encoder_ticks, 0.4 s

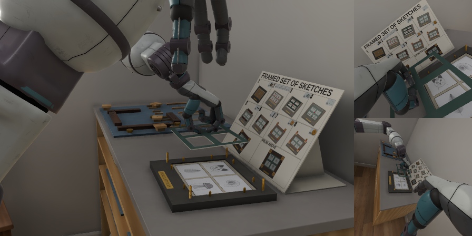R joints 142 93 -54 100 122 -107 -21, 438 -569 380, 0 0 -100, 71 71 0, 119, tips 21 -14 152, 30 130 154, 6 130 155. L joints 141 28 -96 114 66 -79 82, 708 -65 99, 0 1 -100, -99 15 0, 3, tips 25 -39 134, 27 -71 136, 8 -54 82. Torso joints 278. Base. Camera 191 -1079 427, 38 89 -24, 92 -39 0
3662,3109,1432,3191,3431,830,1809,119,21,-14,152,30,130,154,6,130,155,3657,2371,956,3351,2800,1151,2976,3,25,-39,134,27,-71,136,8,-54,82,278,0,0,2048

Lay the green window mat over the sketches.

3662,3109,1432,3191,3431,831,1810,119,21,-14,152,30,130,154,6,130,155,3646,2241,960,3318,2786,1113,3067,0,26,-44,132,27,-68,134,8,-54,82,279,0,0,2048
